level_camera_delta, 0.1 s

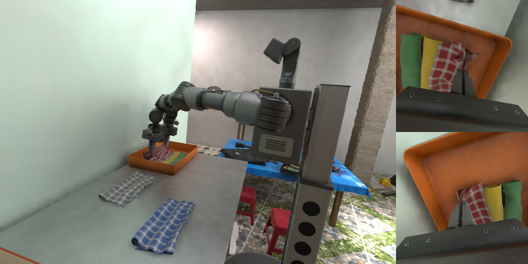R -175 382 1297, -10 99 3, 95 10 -29, 4. L -229 381 1125, -9 99 3, -95 -10 30, 4. Base. Camera 452, 2 21 98, 100 -8 0

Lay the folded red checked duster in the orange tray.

R493507502501500503498 L493507502501500503498 B500500500
